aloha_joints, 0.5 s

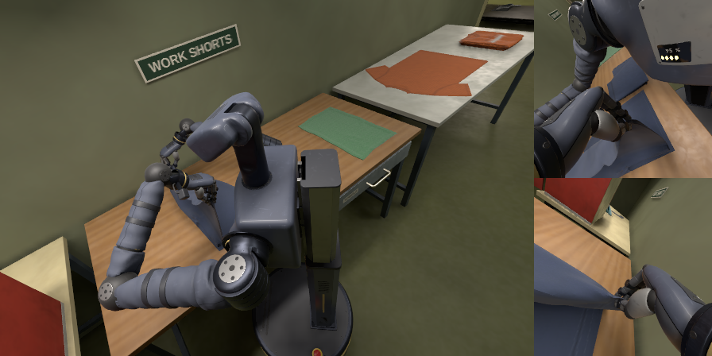R joints 31 54 -7 90 84 -71 -29, 583 -379 288, 19 19 -96, 78 57 26, 0, tips 16 36 124, 22 51 126, 4 51 126, -12 47 122, -28 49 110. L joints 80 7 -64 114 107 -83 -25, 264 -94 381, 0 0 -100, 67 74 0, 0, tips 15 -35 125, 22 -48 125, 5 -48 125, -13 -47 122, -28 -49 109. Torso joints 653. Base. Camera -95 444 1013, 19 -70 -69, -98 -11 -16
[1.403, 0.123, -1.116, 1.988, 1.871, -1.445, -0.428, 0.00, 0.015, -0.035, 0.125, 0.022, -0.048, 0.125, 0.005, -0.048, 0.125, -0.013, -0.047, 0.122, -0.028, -0.049, 0.109, 0.541, 0.944, -0.120, 1.569, 1.465, -1.234, -0.513, 0.00, 0.016, 0.036, 0.124, 0.022, 0.051, 0.126, 0.004, 0.051, 0.126, -0.012, 0.047, 0.122, -0.028, 0.049, 0.110, 0.653, 0.000, 0.000, 0.000]

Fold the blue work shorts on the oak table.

[1.398, 0.149, -1.103, 1.946, 1.878, -1.465, -0.472, 0.00, 0.022, -0.079, 0.098, 0.017, -0.024, 0.111, 0.005, -0.035, 0.117, -0.013, -0.047, 0.122, -0.028, -0.049, 0.109, 0.652, 0.880, -0.192, 1.478, 1.429, -1.250, -0.543, 0.00, 0.022, 0.079, 0.099, 0.017, 0.023, 0.111, 0.005, 0.037, 0.118, -0.012, 0.047, 0.122, -0.028, 0.049, 0.110, 0.653, -0.018, 0.000, -0.027]
